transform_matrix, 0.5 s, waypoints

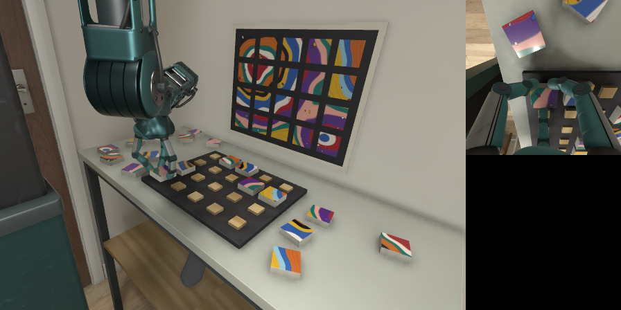R 216 178 880, 0 0 -100, 87 -50 0, 42, tips 0 -18 151, 15 9 152, -46 27 152. Base. Camera -110 -359 1194, 70 59 -41, 66 -75 6
matrix: 0.499 0.867 -0.001 0.216 0.867 -0.499 0.000 0.178 -0.001 -0.001 -1.000 0.880; gripper: 0.042; thumb: 0.000 -0.018 0.151; index: 0.015 0.009 0.152; middle: -0.046 0.027 0.152
base: 0.000 0.000 0.000

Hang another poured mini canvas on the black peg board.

matrix: 0.499 0.866 -0.001 0.216 0.866 -0.499 0.001 0.178 0.000 -0.001 -1.000 0.873; gripper: 0.028; thumb: 0.000 -0.021 0.150; index: 0.015 0.009 0.150; middle: -0.045 0.026 0.152
